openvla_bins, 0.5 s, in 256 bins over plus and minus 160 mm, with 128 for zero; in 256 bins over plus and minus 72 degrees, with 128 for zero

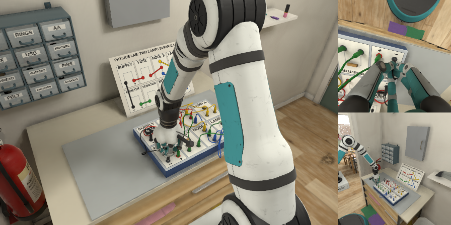R -4 151 935, -1 77 63, -99 -9 9, 4, tips 0 -9 147, 5 2 145, -4 8 144, -13 1 146, -10 -10 148. Base. Camera 811, 1 -77 -63

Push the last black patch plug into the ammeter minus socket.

128 134 134 128 128 128 0 128 128 127 128 126 128 133 124 127 135 126 124 128 128 128 128 128 128
